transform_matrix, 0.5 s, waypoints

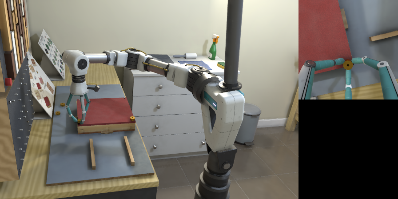R 607 -290 83, 0 0 -100, 70 72 0, 22, tips 0 -18 199, 15 8 200, -15 10 199. Base. Camera 625 943 784, -25 -87 -43, -97 24 7
matrix: -0.719 0.695 0.000 0.607 0.695 0.719 0.002 -0.290 0.002 0.001 -1.000 0.083; gripper: 0.022; thumb: 0.000 -0.018 0.199; index: 0.015 0.008 0.200; middle: -0.015 0.010 0.199
base: 0.000 0.000 0.000

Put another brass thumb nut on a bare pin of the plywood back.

matrix: -0.727 0.687 -0.002 0.608 0.687 0.727 0.003 -0.291 0.004 0.001 -1.000 0.082; gripper: 0.028; thumb: 0.000 -0.021 0.199; index: 0.018 0.010 0.200; middle: -0.018 0.011 0.199
